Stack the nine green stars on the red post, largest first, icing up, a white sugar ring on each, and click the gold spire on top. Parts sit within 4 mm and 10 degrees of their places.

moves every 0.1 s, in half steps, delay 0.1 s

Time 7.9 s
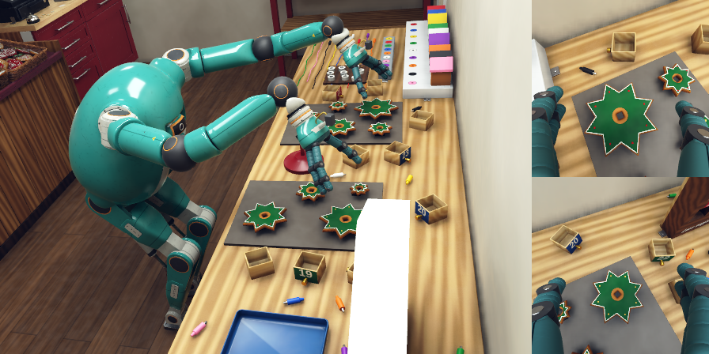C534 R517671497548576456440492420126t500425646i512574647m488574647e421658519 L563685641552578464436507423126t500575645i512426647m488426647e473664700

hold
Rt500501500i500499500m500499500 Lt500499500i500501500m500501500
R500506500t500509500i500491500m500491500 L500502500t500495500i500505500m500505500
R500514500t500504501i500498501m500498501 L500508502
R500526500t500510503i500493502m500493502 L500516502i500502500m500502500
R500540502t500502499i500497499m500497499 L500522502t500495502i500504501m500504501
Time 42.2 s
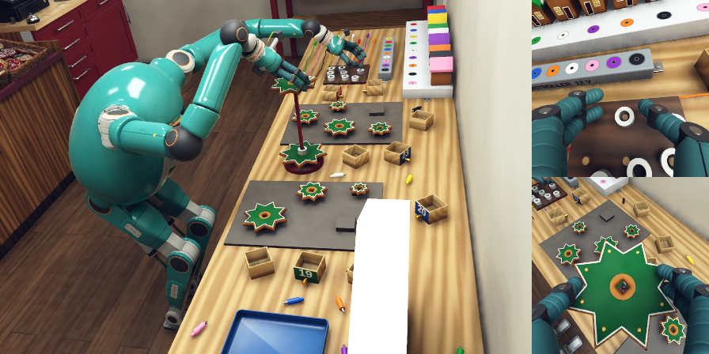C534 R495646580556576534559493419089t500447645i512549647m488556646e424653523 L563700728576564493472522407040t500530646i512472646m488472646e446662752

R502504500 L498510500
R504508500500500504500t500509500i500499500m500489501 L500520500498500500500
R504512500498500504500t500507500i500502500m500490501 L500526500
R504516500t500505501i500504500m500492501 L500526500
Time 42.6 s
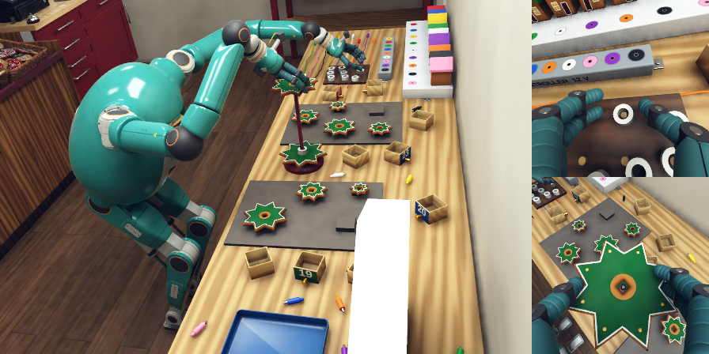C534 R496647580554577534559494419086t500448645i512546647m488557646e424653523 L563703728576564492472521406040t500530646i512472646m488472646e446662752

R502518500t500503501i500505500m500493501 L500524500
R500518498 L500518500
R500518500t500504500i500501500 L500510500
R500512500t500508500i500497500m500490501 L500504500
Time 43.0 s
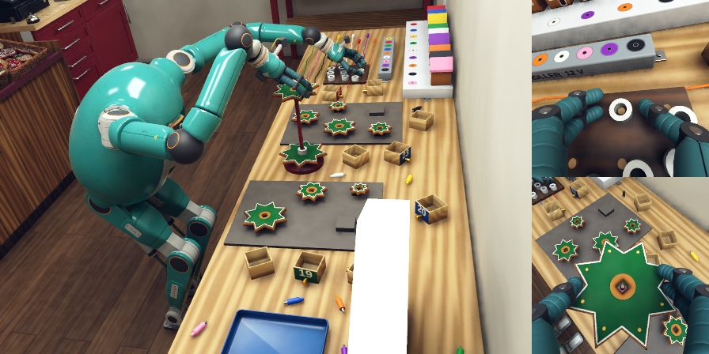C534 R496651580554578533559494419090t500447646i512551647m488556647e424655522 L563707728576564492472521406040t500530646i512472646m488472646e446664752

R500508500t500511500i500494500m500487501
R500504500t500513500i500493500m500485501 Lt500500499
Rt500512500
Rt500510500i500499500m500488501
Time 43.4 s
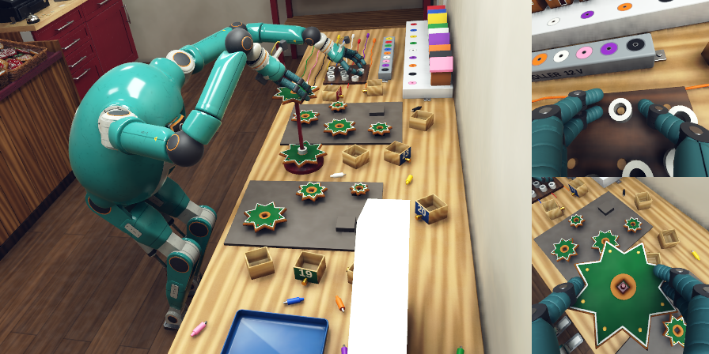C534 R496653580554578533559494419086t500448646i512545647m488557647e424657522 L563707728576564492472521406040t500529645i512472646m488472646e446664752

Rt500507500i500504500m500490501
R500500500t500504500i500506500m500492501 L500502500t500497500i500504500m500504500
R500508500t500503500i500506500m500493501 Lt500491501m500510500
R500522500502500498500t500502500 Li500504500m500505500
R500538498504500496500t500503500i500501500 Lt500496500i500504500m500505500
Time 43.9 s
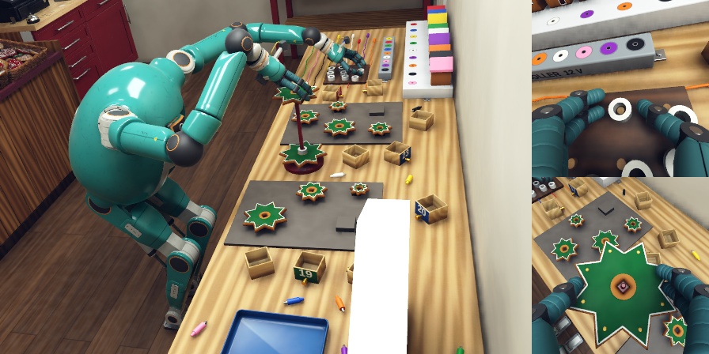C534 R496654580554578533559494419089t500447645i512549647m488557647e424657522 L562708728576564492472521406034t500526645i512475646m488475646e446664752

R500554498506500494500t500507500i500497500m500490500 Lt500497500i500504500m500503500
R498562500508500492500t500510500i500495500m500488500 Li500504500
R498564500506500492500t500513500i500493500m500486500 Lt500494498m500503499
R500568498504500494500t500512500i500496500m500487501 Lt500491497i500504499m500506498
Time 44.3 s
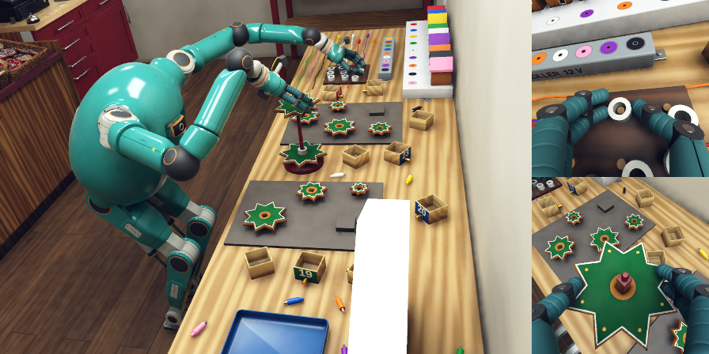C534 R496665580557574536558494419088t500447645i512549647m488556646e419666517 L563708728576564492472521406024t500521646i512479646m488480647e446664752

R500572500t500509500i500499500m500489501 Lt500493498m500505498
R500572500502500498500t500506500i500504500m500491501 Lm500507498
R502572500t500505501i500505500m500492501 Lt500497500
R500572498t500503501i500505500m500493501
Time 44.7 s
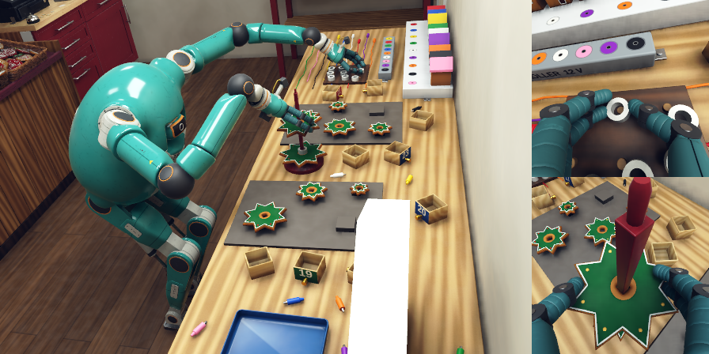C534 R496680580560571538558494419086t500448645i512546647m488557646e414676513 L563708728576564492472521406019t500517644i512483645m488479647e446664752

R500566500m500494501 Lt500498499
R500554500t500503500i500501500 L500496500t500498499i500499500m500504499
R500538500t500506500i500498500m500491501 L500490500i500498500
R500524500t500510500i500495500m500488501 L500480500t500498500
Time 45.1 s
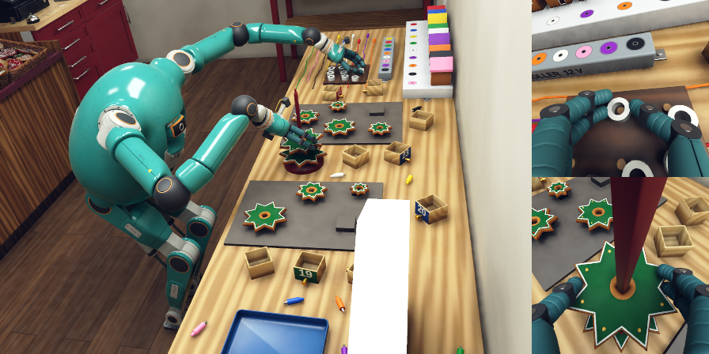C534 R496694580560571538558494419090t500447646i512550647m488556646e410683512 L563708728576564492472521406020t500518645i512483645m488479647e446664752

R500512500t500513500i500493500m500486501 L500474500m500505499
L500472500
Rt500510500i500498500m500488501 L500474502t500497499
R502500500t500507500i500503500m500490501 L500480500
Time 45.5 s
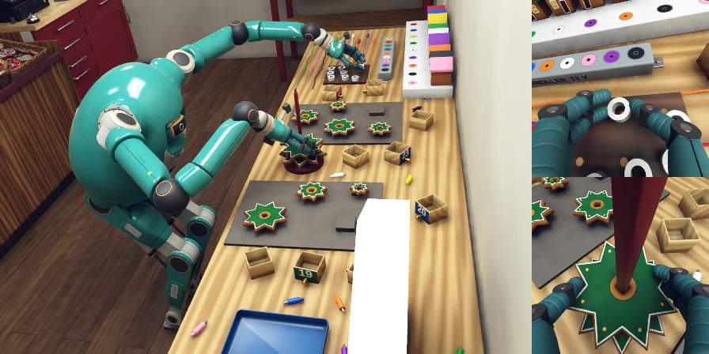C534 R496698580560571538558494419086t500448646i512545647m488556646e409685511 L563702728576564492472521406021t500519646i512481645m488480647e446663752

Rt500505500i500505500m500492501 L500486500
Rt500504500m500493501
Rt500503500i500504500
Rt500503500m500494500
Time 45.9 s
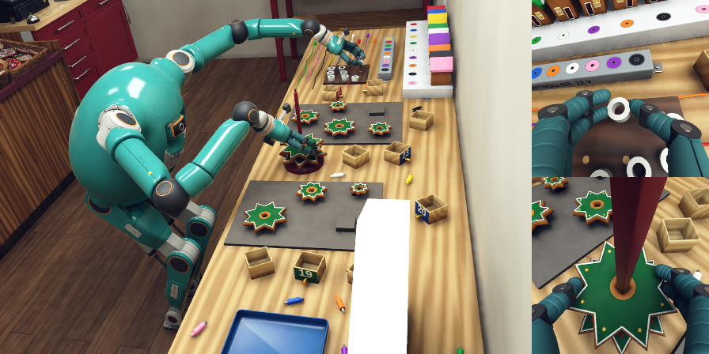C534 R496698580560571538558494419088t500447645i512548647m488556647e410685511 L562699729576564492472521406021t500519645i512481645m488480647e446662752

hold
R500500500i500499500m500495501 L500500498
Rt500501500i500499500m500499500 L496496488
R500502500t500499500i500501500m500501500 L489490476500504500500
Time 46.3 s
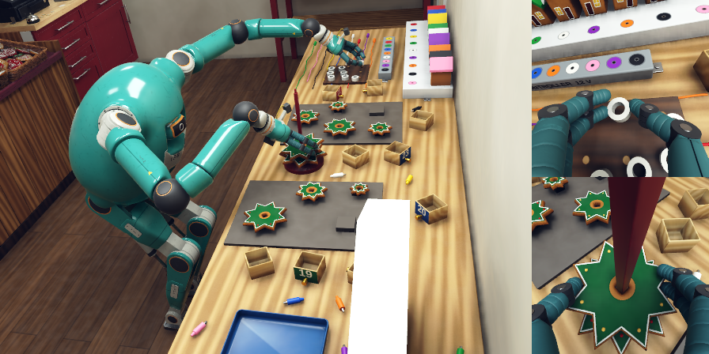C534 R496698580560571538558494419090t500446645i512550647m488556646e410685511 L562699728576564492472521406021t500519645i512481645m488480647e446662752

Rt500498500i500502500m500502500 L481482459500506500500
Rt500497500i500504500m500504500 L472474439500508500500
Rt500496500i500505500m500505500 L466468423500512500500
R500498500t500492500i500510500m500507500 L461464413500514500500e494476500
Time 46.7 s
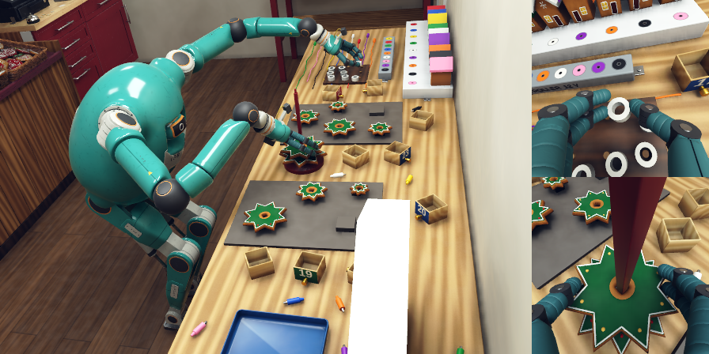C534 R496698580560571538558494419094t500444645i512552647m488558646e409685511 L558696719576564489468521408021t500519645i512481645m488480647e445660753

R498494500m500503500 L459462409500514500500e502480496
R496492498m500500501 L459462409500514500500
R488486492i500503499m500499500 L459464409500514500500
R478480487m500499500 L457462407500514500500
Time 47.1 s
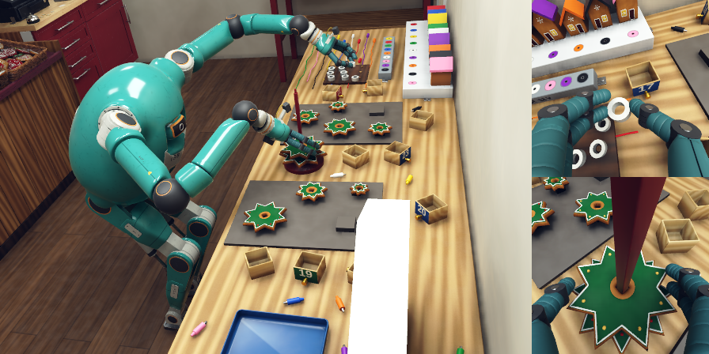C534 R496697579560571538558494419108t500437645i512561647m488563647e409684511 L549688699574564481459522411021t500519645i512481645m488480647e444656752

R467478477500504500500 L457460407500514500500i500501500
R461476469500506500500 L459462407500514500500
R463478465500512502500 L459462407500514500500
R467480461500520502500 L459464409500514500500
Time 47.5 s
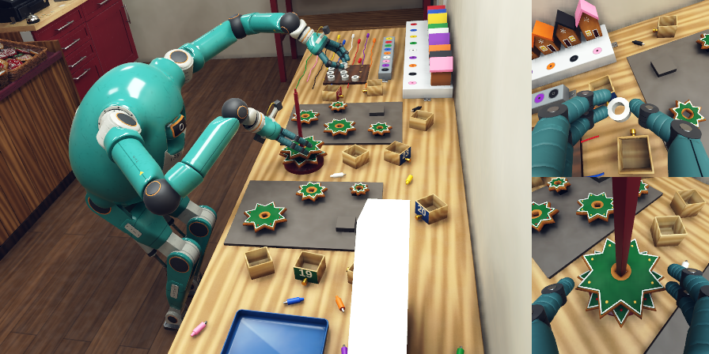C534 R489692575561570536556494418109t500436645i512562646m488562647e404681507 L540679679572564474450522416021t500519645i512482645m488480647e449656749

R475480459498526500500 L459464409500514500500i500500501m500504499e531490463
R483482457498532500500 L459462409500514502500i500499501
R485482456500534500500 L459462407500514502500t500498500
R485482456500534500500 L459462407500514500500t500499500i500499500m500503499
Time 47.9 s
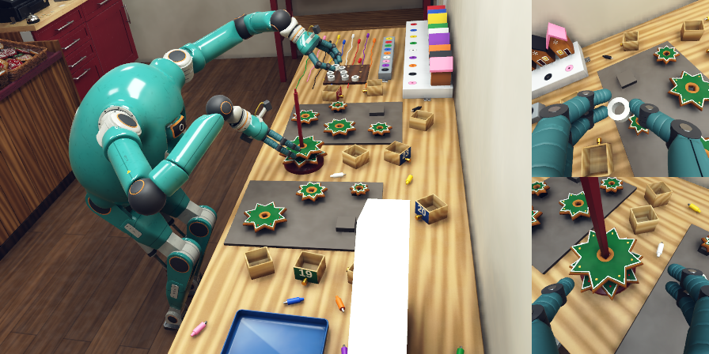C534 R483688565566571523539493408109t500436645i512562646m488562647e397676503 L530671658569564466441522422021t500519645i512481646m488479647e455654741

R487484456500536502500 L459464409500514500500
R487484456498536502500 L459462407500514500500i500499500
R487486456498536500500 L459462409500514500500i500499500m500502499
R487488456500536500500 L459464409500514500500
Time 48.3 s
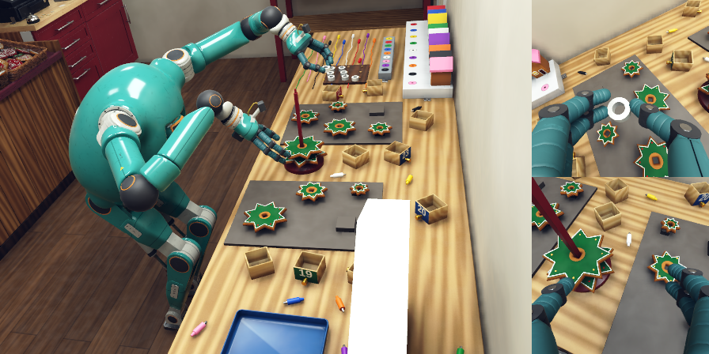C534 R480684555570571505513493401109t500436645i512563646m488562647e394672501 L521662638565564459433522429022t500519646i512481646m488479647e463652728

R487496456500536502500 L459464407500514500500t500499499
R489506458498534502500 L459462407500514500500
R489512458498534500500 L459462409498514500500m500504499e514470428
R487516456498536500500 L457464407498514500500t500496499i500502500m500506499
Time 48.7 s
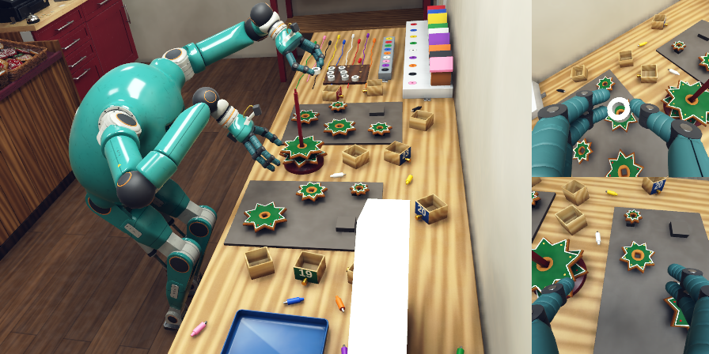C534 R477683545568572485486493401109t500436645i512563646m488562647e393669500 L512654617560564453426523436023t500519645i512480646m488479647e469648712

R487520456500536502500 L457464409500512498500t500493498i500505499m500508498
R489520456500536502500 L459468411500512498500t500492498
R489520456500536500500 L463470415500510500500t500494498i500503499m500506498
R489520458498534500500 L466478421500506500500t500497499i500499500m500505499
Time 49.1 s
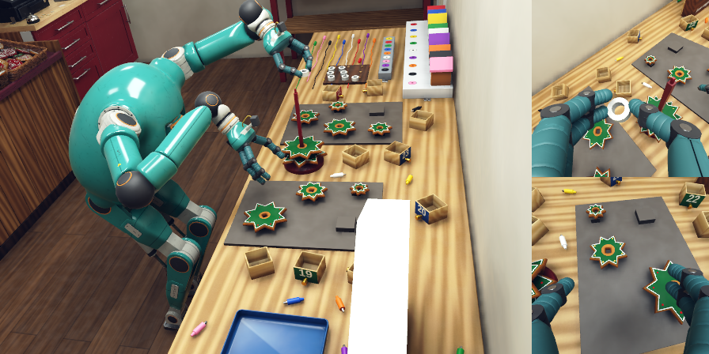C534 R474687535561572467460493409109t500436645i512563646m488562647e393669500 L503646597556564447421523444019t500518645i512483646m488480647e470642695

R489520456498532502500e498498498 L470488433500504500500t500498500m500505499
R487520452500530502500e490486496 L476498449t500499500i500497501m500504499
R486520446500522500500e470484489 L485506466t500499500
R484522446500514500500 L489510480t500499500
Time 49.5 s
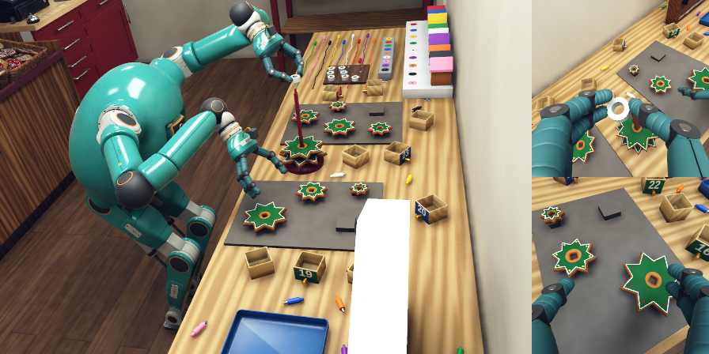C534 R471691524551572453438492422109t500436645i512563646m488562647e392668500 L496643582554564446419523446020t500518646i512483646m488479647e469638681

R484522446500508500500 L496512490i500498500m500503499
R487520452 L500510496
R489514466 Lt500499499
R493508480 L500502502
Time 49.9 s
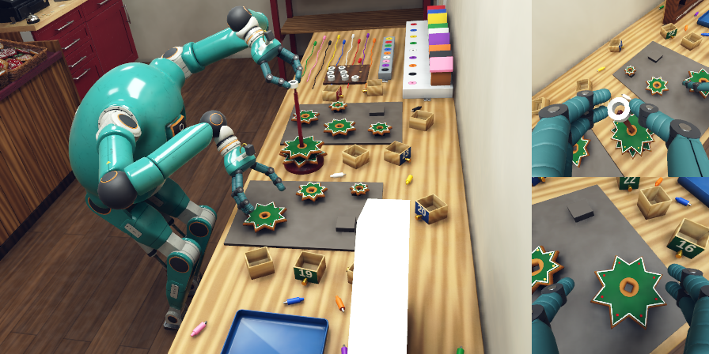C534 R468696513547572449433492426109t500436645i512563646m488562647e382665497 L495646579554564445419523446022t500519646i512481646m488479647e469639679

R498504490
Lm500503499
Lt500496499i500502500m500505499
Lt500495499m500506499
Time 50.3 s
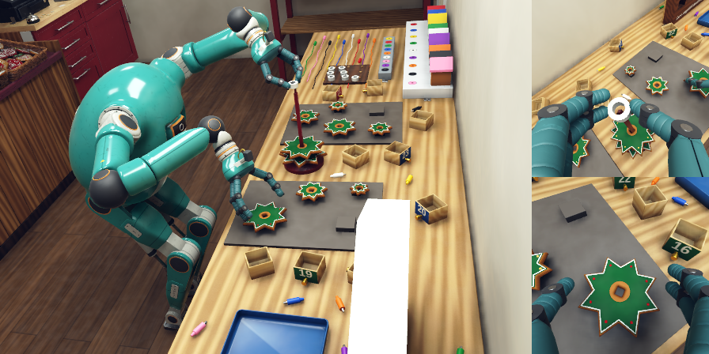C534 R467697510548572449433492426109t500436645i512563646m488562647e379664497 L495646579554564445419523446022t500519645i512480646m488480647e469639679

R500502500t500502500i500499500 Li500503499m500506498
R500506500t500506501i500495501m500496501 L502502500t500497499i500501500m500505499
R500510500t500503500i500497500m500497500 L502504500t500498499m500504498
R500516500t500507501i500494501m500495501 L504510500t500499500i500499501m500504499
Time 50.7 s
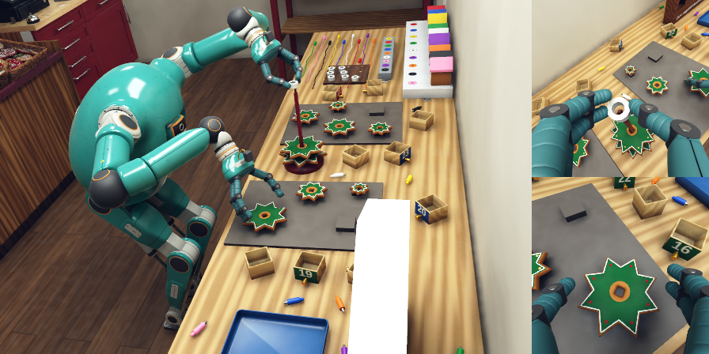C534 R467698510548572449433492426106t500438645i512561646m488562647e379664497 L495646579554564445419523446020t500518645i512482646m488480647e469639679

R498520500t500499500i500501500m500500499 L504516500i500498500m500503499
R498522500500500502500i500501500 L504520500
R500522500 L502524500
R500520500m500501500 L500534500t500499499
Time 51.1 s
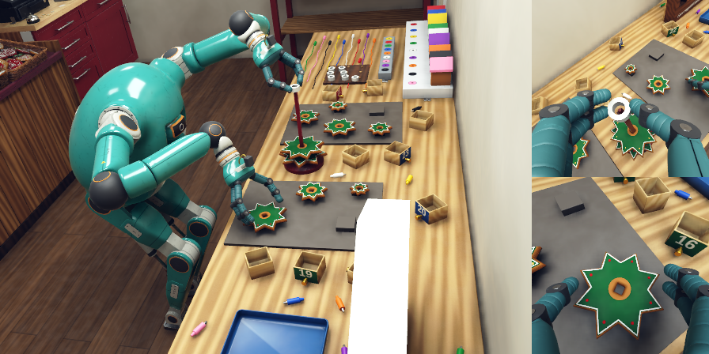C534 R467702510547572449433491426101t500440646i512559647m488559647e378665497 L496649579554564446419523446022t500519646i512481646m488480647e469641680

R500518500 L500546500m500502499
R500514500 L500562500
R500510500 L500572500t500497499i500501500m500504499
L500574500t500494499i500503500m500506499
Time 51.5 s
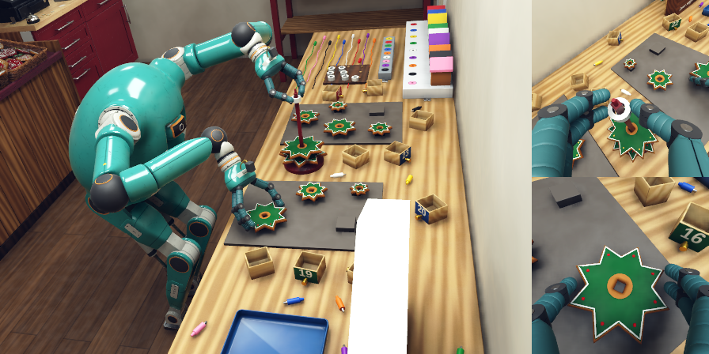C534 R467706510547572449433491426103t500439646i512559647m488560646e378667496 L496659579554564446419523446022t500519645i512480646m488480647e471646681

L500574500t500492498i500504499m500508498
L500576500t500494498
L500576500t500496499i500501500m500506498
L500572500t500498499i500499500m500505498
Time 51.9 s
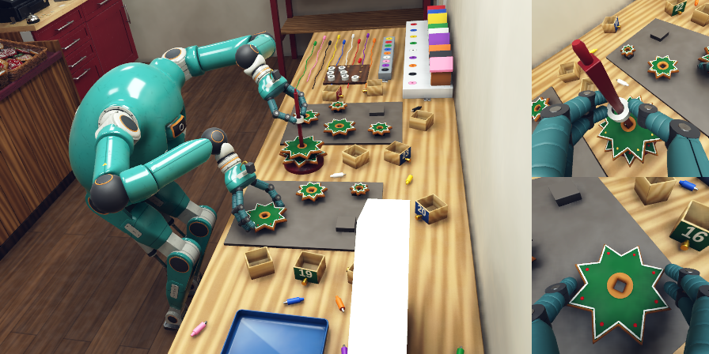C534 R467706510547572449433491426103t500439646i512559647m488560647e378667496 L496676579554564445419523446019t500517645i512484645m488479647e473656683

L500566500t500499500i500498501m500505499
L500556500i500498501m500504499
L500540498t500499500i500498501
L500526500
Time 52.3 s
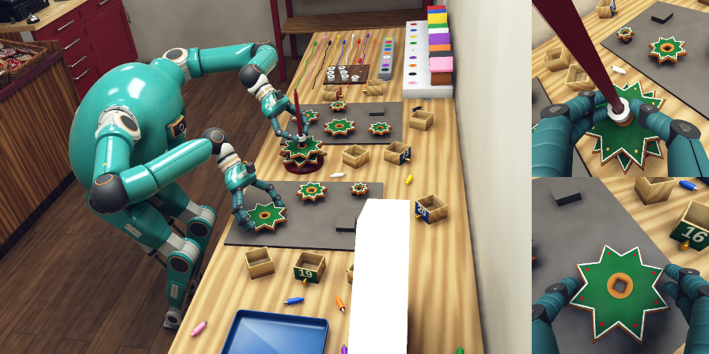C534 R467706510547572449433491426103t500439646i512559647m488560647e378667496 L496690579554564445419523447020t500518646i512482646m488479647e474664684

L500512500m500503499
Li500499500
hold
L500500500
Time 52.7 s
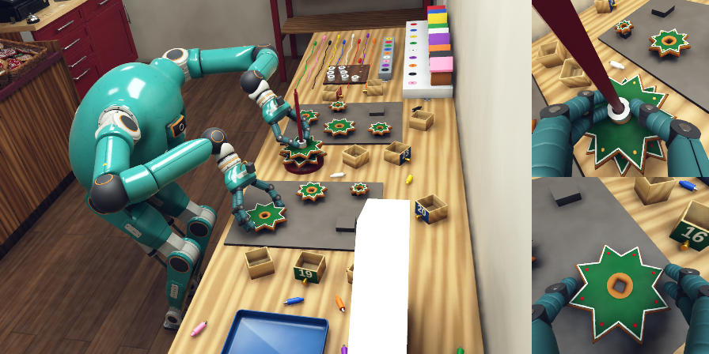C534 R467706510547572449433491426103t500439646i512559647m488560647e378667496 L496694579554564445419523447021t500519646i512481646m488479647e474666685

Lt500499499i500499500
Rt500505500i500496500m500496500 Lt500499500m500502500
Rt500512500i500489500m500488500 L500502500t500499500m500501500
Rt500508500i500499500m500499500 Lt500501500m500499500
Rt500504501i500497501m500497501 Lt500502500i500498500m500498500
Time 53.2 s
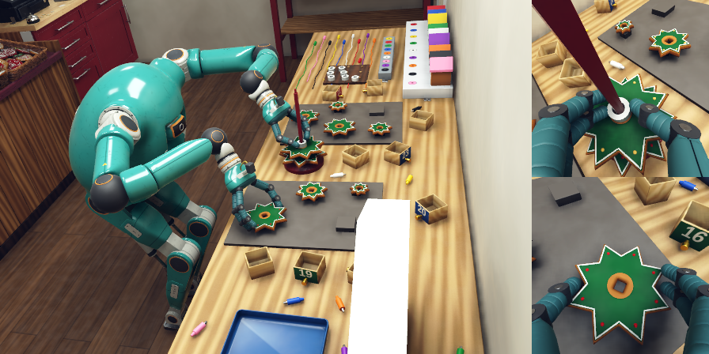C534 R467706510547572449433491426090t500447646i512553647m488553647e378667496 L496694579554564445419523447022t500519646i512480647m488479647e474666685

Rt500510501i500493501m500492501 Lt500504500i500497500m500496500
Rt500518499i500485500m500484500 Lt500505500i500495500m500495500
Rt500518499i500486500m500485500 L500498500t500509500i500493500m500494500
Rt500518498i500488499m500481499 L500494502t500507499i500495500m500496499
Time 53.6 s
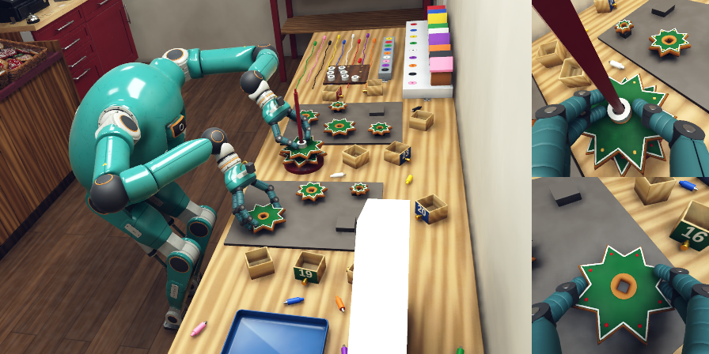C534 R467706510547572449433491426079t500453646i512544647m488554647e378667496 L496694579554564445419523447031t500524646i512476647m488475647e474666685

Rt500518498i500492499m500476499 L496488504
Rt500519498m500475499 L486482512t500501500
Rt500515499i500499500m500481500 L479478525
Rt500510499i500503500m500485500 L471476539
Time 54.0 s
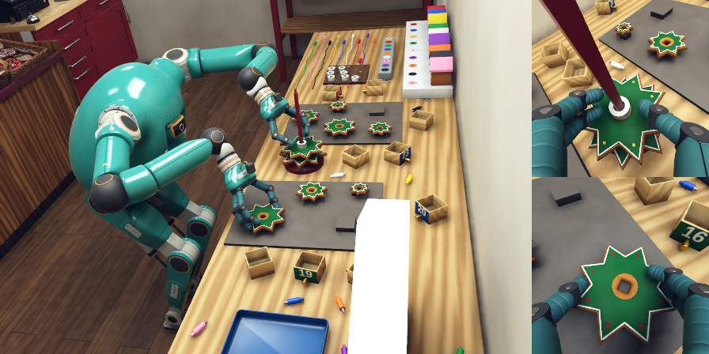C534 R467706510547572449433491426076t500454646i512539647m488554647e378667496 L494691581554564445419523447040t500529645i512472647m488472646e474665686

Rt500507500i500505500m500487500 L468476551
R500496500t500504500i500507500m500489500 L476476565
R500492500t500502500i500508500m500490500 L486480574
R500484500t500501500m500491501 L496484578e488482576
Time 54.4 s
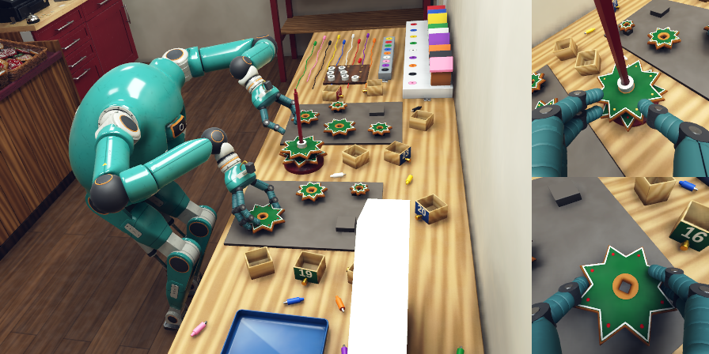C534 R467706510547572449433491426079t500453646i512542647m488555646e378667496 L488686594554564445419523446040t500529646i512472647m488472646e474662695

R500480500t500501500 L500486574500500500500
R500478500t500504500i500498500m500489501 L502488554
R500480500t500508500i500495500m500488500 L501494536
R500484500t500514500i500491500m500485500 L500496516
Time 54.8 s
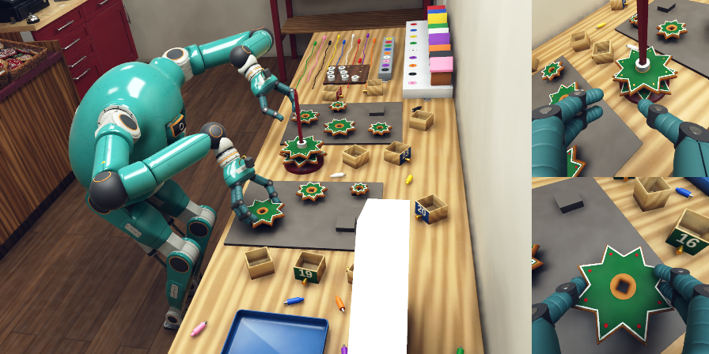C534 R467702510547572449433491426082t500451646i512546647m488553647e378665497 L488683608554564445419523446040t500529646i512472647m488472646e471659711

R500490500t500516499i500491500m500484500 L500498504
Rt500515499i500495500m500485500
Rt500511499i500501500m500487500
Rt500507500i500505500m500488500
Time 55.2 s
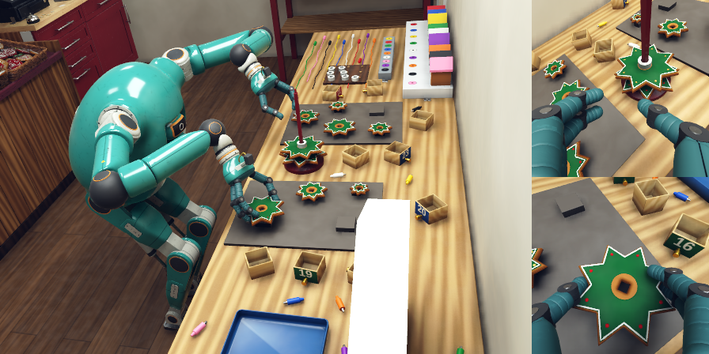C534 R467700510547572449433491426077t500453646i512539647m488554646e378664497 L488683609554564445419523446040t500529646i512472647m488472646e470659713

Rt500504500i500507500m500490501
R500498502t500502500i500507500m500491501 L500500500500498500500
R502488504500496500500t500501500m500492501 L502502508500496500500
R504474508500492500500i500502500m500492500 L507502518500492500500
R504454516500486500500t500506500i500498500m500490500 L513504534500484500500
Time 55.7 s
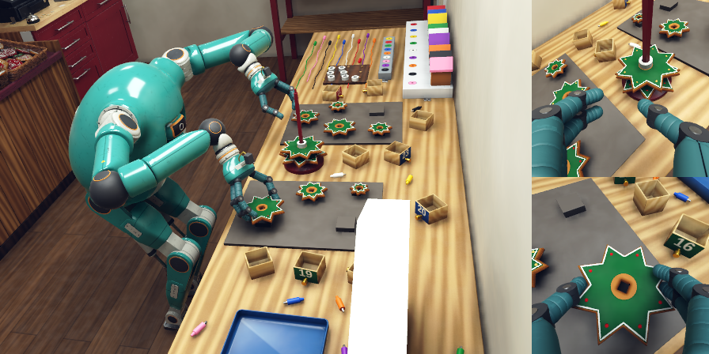C534 R467699510547572450434491425082t500451645i512546647m488553647e378664497 L488683610555564446419523445040t500529646i512472647m488472646e470659713

R507436522500482500500t500510500i500494500m500488500 L520506549500476500500
R511418528500476498500t500514499i500492499m500486500 L524508561500470500500
R513406530500472500500i500494500 L526508569500466500500
R511402532500472500500t500511500i500499500m500487500 L526508571500464500500
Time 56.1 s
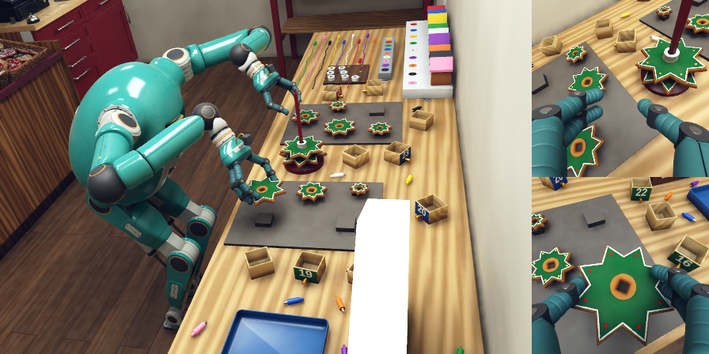C534 R469685515554572457445492417079t500451645i512542647m488552646e378660497 L492684620563564456430523432040t500529646i512472647m488472646e469659718

R511402532500472500500t500507500i500504500m500489500 L528508571500464500500
R513404532500472500500t500505500i500506500m500490500 L530510571500464500500e487490526
R513404532500470500500t500504500i500506500m500491500 L528510571500464500500e489494522
R513402532500470498500t500502500m500492500e544484515 L528506571500464500500e491500522
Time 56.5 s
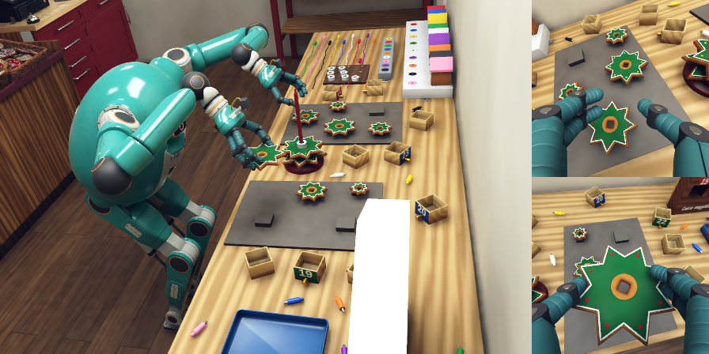C534 R472664522562572470464491407079t500452645i512543646m488553646e383655498 L499686636573564474451522416040t500529646i512472647m488472646e466658725

R513406534500472498500t500502500m500493501e545474519 L528508571500464502500e489498520
R515410536500472498500 L530506571500464500500
R517430539500472500500t500505500i500499500m500491501e541474521 L528512573502464500500
R522456549500472500500t500508500i500496500m500489500e533476519 L530508571500464500500
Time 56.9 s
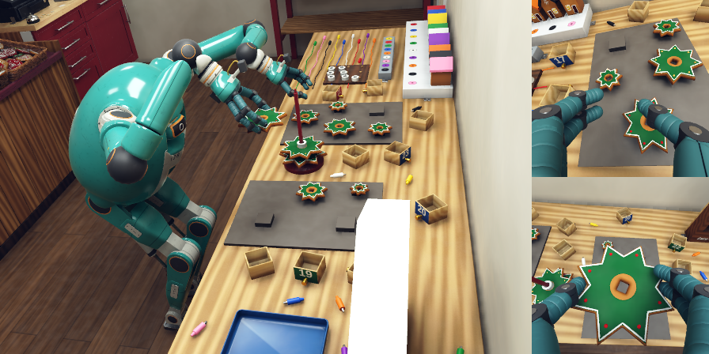C534 R475643530568572484486492401082t500450645i512546647m488553646e394651502 L505688653577564495475522406040t500529646i512472647m488472646e463657730

R526484561500472500500t500511500i500494500m500487500e531488517 L530508571500464500500
R530514571500472498500t500512500 L528508571500464500500
R532534577500474498500t500510500i500498500m500488500 L530508571500464500500
R532536579500478500500t500508500i500501500m500490500 L530508569500464500500
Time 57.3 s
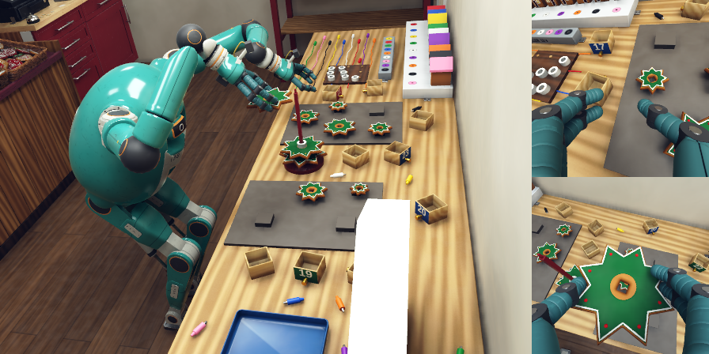C534 R480638544570572499508491401079t500452645i512542646m488552646e401648506 L512690669575564516502522402040t500529646i512472647m488472646e461658734

R532528577500482500500t500506500i500503500m500491500 L530510569500464500500
R530516575500488500500t500504500i500504500m500492500 L530508571500464500500
R528506571500494500500t500503500i500504500m500493500 L530508571500464500500
R528498569t500502500i500503500 L530508573500464500500
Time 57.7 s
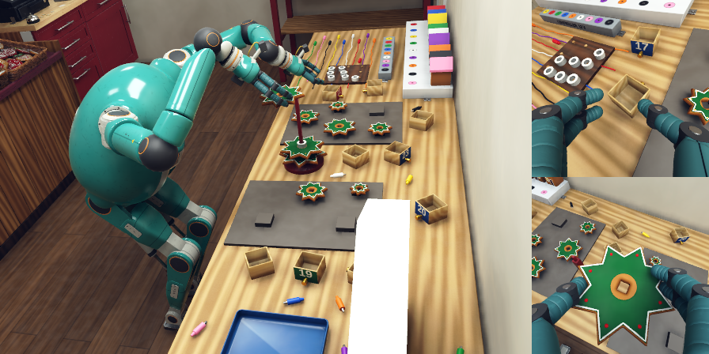C534 R488645561569572509521491403080t500451645i512544646m488553646e411651512 L519692685568564536529522407040t500529646i512472647m488472646e459659736

R526496567m500493501 L530510573500466500500
R522500559t500505500i500499500m500492501 L530510571500468500500e498498502
R519504547t500507500i500497500m500491501 L530510569500470500500e498498502
R513510530t500509500i500496500m500489500 L528514567500478500500e492502510
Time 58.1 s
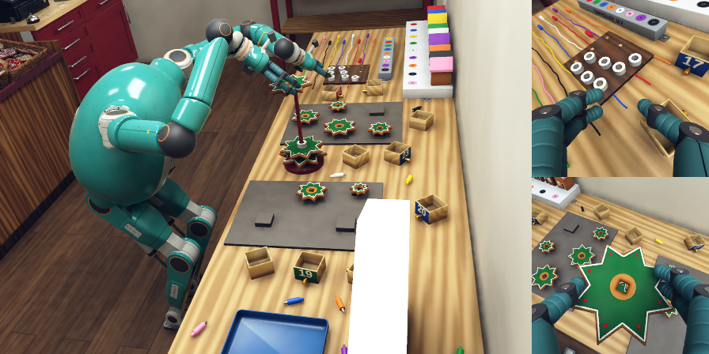C534 R493644576569572509522491403082t500450645i512546646m488552646e422649521 L525694702556565552552522418040t500529646i512472647m488472646e459659738

R507512518t500511500i500496500m500488500 L526520565500486500500e487504518
R502512508t500510500 L524520557
R500508502t500508500i500499500m500489500 L519518547500498498500
R500504498t500507500i500501500m500490500 L513514534
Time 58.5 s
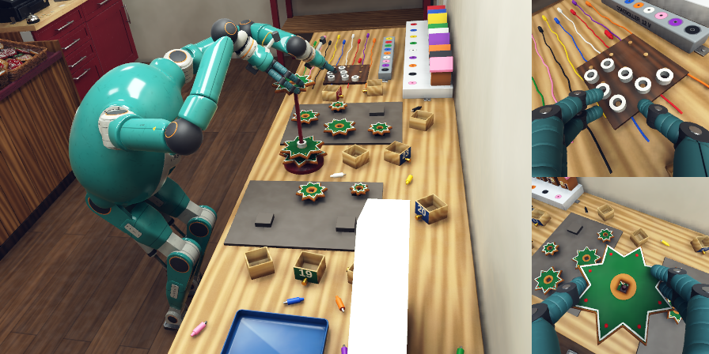C534 R495647580569572509522491403079t500452645i512543646m488552646e424650524 L531698716549565559562522424040t500529646i512472647m488472646e456660741

R500502498t500505500i500503500m500491500 L509508522
R500500500t500504500i500504500m500492500 L504504510
Rt500503500m500493500
hold
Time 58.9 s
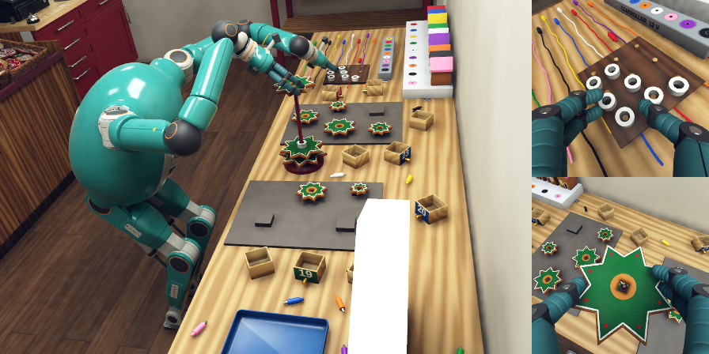C534 R495647580569572509522491403080t500451645i512544646m488553646e424650524 L533700722549564559562521425040t500529646i512472647m488472646e455660743

Rt500505500i500499500m500492500
Rt500506500i500498500m500491501
Rt500507500i500497500
Rm500490501 L500502498
R502500498502500502500t500507500 L500508498
R504502498502498506500 L500516498502500502500
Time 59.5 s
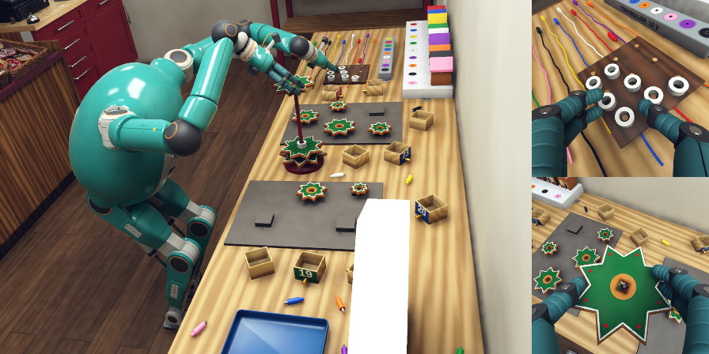C534 R495647580569572509522491403080t500451645i512544646m488552647e424650524 L533700722549564559562521425040t500529646i512472647m488472646e455660743

R506508498500498506500 L500524498
R504512498500500504500 L500528500
R502516498i500501500m500491500 L498526502
R500516500t500506500 L498520500
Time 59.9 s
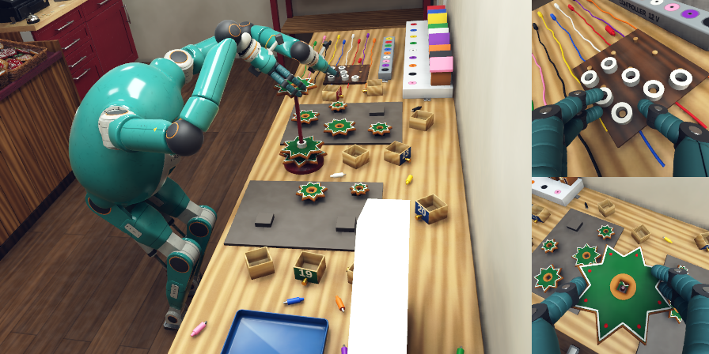C534 R496649580566574510523493403080t500451645i512544646m488552647e425650524 L533705721549564559562522425040t500529646i512472647m488472646e455662742

R500516500 L500514500
R500514500t500505500m500492500 L502508500
R500510500i500501500
hold
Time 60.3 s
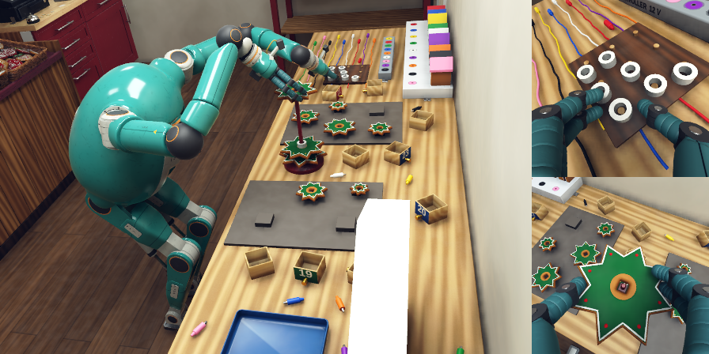C534 R496652580566574510523493403080t500451645i512544646m488553646e424652523 L533707721549564559562522425039t500529646i512472647m488472646e455664742

R500502500 Lt500501500
hold
hold
hold
R500510500 Lt500495500i500505500m500508500
